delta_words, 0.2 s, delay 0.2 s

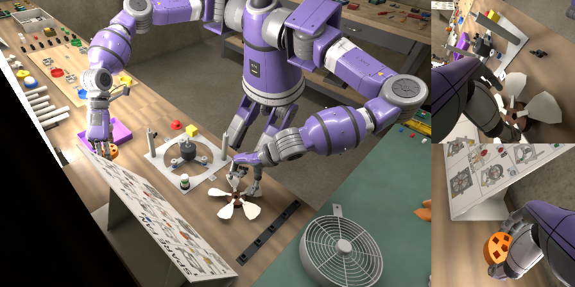R -313 634 602, -1 100 -1, 8 -1 -100, 51, tips 15 13 124, 24 78 125, 6 79 125, -10 42 56. L 107 665 512, -21 93 -31, 69 -9 -72, 49, tips 15 -2 124, 15 -88 124, 6 -43 74, -10 -40 66. Base. Camera 727, 3 70 72, 100 -4 0

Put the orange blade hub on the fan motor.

R right 18 up 90 away 6 cw 1 close 15t501523496i499487498m500488497r500500500 L left 1 away 1 cw 17 tipright 6 close 25t501481482i501519483m500500500r500500499 B500500500
